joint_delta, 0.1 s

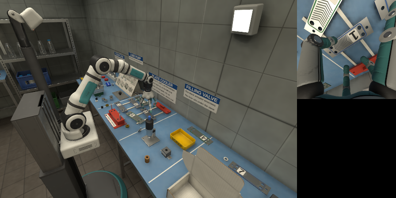R joints -14 32 91 0 57 11, 627 142 102, 0 0 -100, 100 5 0, 80, tips 0 -48 147, 113 -36 130, 28 39 147, -29 39 147, -113 -36 130. Torso joints 654. Base. Camera 153 -788 786, 39 77 -51, 89 -46 0

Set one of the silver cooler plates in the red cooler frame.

R500496500500505500501t500500500i500500500m500500500r500500500l500500500 T489 B500500500
